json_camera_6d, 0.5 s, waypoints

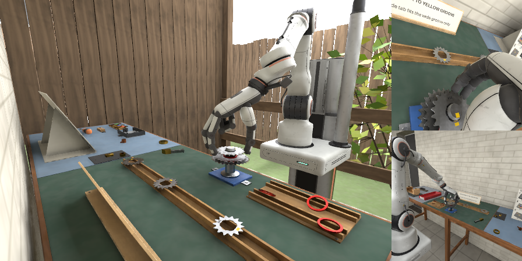R 108 56 678, 0 97 23, -100 0 0, 82, tips 21 14 177, 34 118 178, 9 118 178, -15 61 79, -31 59 72. Base. Camera 302, -2 -97 -22
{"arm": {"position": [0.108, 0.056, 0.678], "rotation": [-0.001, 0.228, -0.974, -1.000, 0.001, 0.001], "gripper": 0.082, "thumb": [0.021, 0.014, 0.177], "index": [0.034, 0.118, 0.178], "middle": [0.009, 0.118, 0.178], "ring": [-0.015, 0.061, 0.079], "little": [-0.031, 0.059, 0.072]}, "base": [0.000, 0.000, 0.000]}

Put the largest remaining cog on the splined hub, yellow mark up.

{"arm": {"position": [0.109, 0.063, 0.679], "rotation": [-0.001, 0.227, -0.974, -1.000, 0.000, 0.001], "gripper": 0.080, "thumb": [0.021, 0.015, 0.177], "index": [0.034, 0.118, 0.178], "middle": [0.009, 0.118, 0.178], "ring": [-0.015, 0.061, 0.079], "little": [-0.031, 0.059, 0.073]}, "base": [0.000, 0.000, 0.000]}
